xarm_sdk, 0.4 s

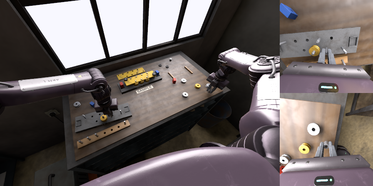R 444 -661 43, -1 0 -100, -96 -29 1, 16. L 473 36 68, 0 0 -100, -18 -98 0, 8. Base. Camera 128 -28 661, 58 -20 -79, -32 -95 0
right.set_servo_cartesian([443.7, -661.5, 43.2, 179.7, 0.1, -73.1])
right.set_gripper_position(125)
left.set_servo_cartesian([472.7, 36.1, 68.1, -179.9, 0.0, -10.3])
left.set_gripper_position(64)
base.move(0.0, 0.0, 0.0)

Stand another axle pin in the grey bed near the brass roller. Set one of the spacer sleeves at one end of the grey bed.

right.set_servo_cartesian([443.6, -661.5, 43.4, 179.7, 0.1, -73.1])
right.set_gripper_position(0)
left.set_servo_cartesian([472.4, 36.6, 67.4, -180.0, 0.1, -10.2])
left.set_gripper_position(149)
base.move(0.1, 0.0, 0.0)
